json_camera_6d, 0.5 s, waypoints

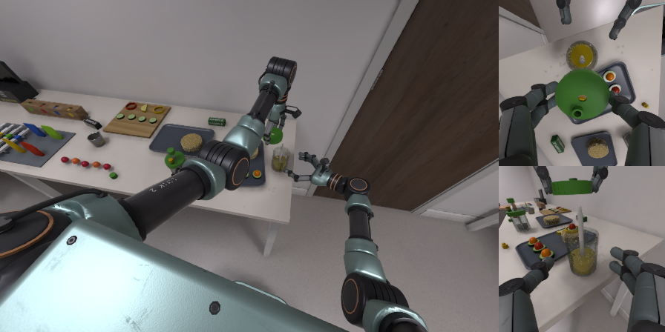R 181 -8 761, -71 -38 59, 68 -58 43, 83, tips 0 -51 146, 12 50 147, -12 50 147. L 90 -122 726, 0 61 80, -51 69 -52, 68, tips 0 44 145, 12 -41 146, -12 -40 147. Base. Head 20 53. Camera 684, 0 -60 -80
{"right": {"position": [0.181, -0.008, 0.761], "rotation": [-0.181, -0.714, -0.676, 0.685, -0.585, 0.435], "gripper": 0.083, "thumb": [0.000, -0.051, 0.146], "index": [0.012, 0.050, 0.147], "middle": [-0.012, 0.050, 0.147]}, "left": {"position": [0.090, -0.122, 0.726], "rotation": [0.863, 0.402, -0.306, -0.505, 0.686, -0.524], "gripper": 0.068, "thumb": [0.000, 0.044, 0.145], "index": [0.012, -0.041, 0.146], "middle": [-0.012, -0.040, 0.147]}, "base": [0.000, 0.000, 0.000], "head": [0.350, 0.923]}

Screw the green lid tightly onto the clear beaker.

{"right": {"position": [0.147, -0.022, 0.798], "rotation": [-0.181, -0.714, -0.677, 0.677, -0.589, 0.440], "gripper": 0.084, "thumb": [0.000, -0.050, 0.145], "index": [0.012, 0.050, 0.147], "middle": [-0.012, 0.050, 0.147]}, "left": {"position": [0.090, -0.122, 0.726], "rotation": [0.863, 0.402, -0.306, -0.505, 0.686, -0.523], "gripper": 0.053, "thumb": [0.000, 0.009, 0.136], "index": [0.012, -0.013, 0.140], "middle": [-0.012, -0.013, 0.141]}, "base": [0.000, 0.000, 0.000], "head": [0.351, 0.923]}
